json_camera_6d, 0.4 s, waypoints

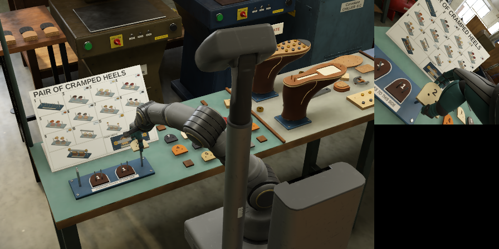R -171 66 1630, 2 81 58, -42 -52 74, 51, tips 13 6 105, 18 70 105, 3 71 105. Base. Camera 1133, -2 -81 -59
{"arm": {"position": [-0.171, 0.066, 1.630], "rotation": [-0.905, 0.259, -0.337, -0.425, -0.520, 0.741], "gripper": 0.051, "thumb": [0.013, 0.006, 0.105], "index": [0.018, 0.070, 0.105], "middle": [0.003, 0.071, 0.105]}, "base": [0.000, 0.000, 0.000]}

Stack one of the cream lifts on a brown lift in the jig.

{"arm": {"position": [-0.278, 0.095, 1.598], "rotation": [-0.899, 0.266, -0.348, -0.438, -0.522, 0.732], "gripper": 0.037, "thumb": [0.014, 0.018, 0.104], "index": [0.018, 0.062, 0.104], "middle": [0.003, 0.068, 0.104]}, "base": [0.000, 0.000, 0.000]}
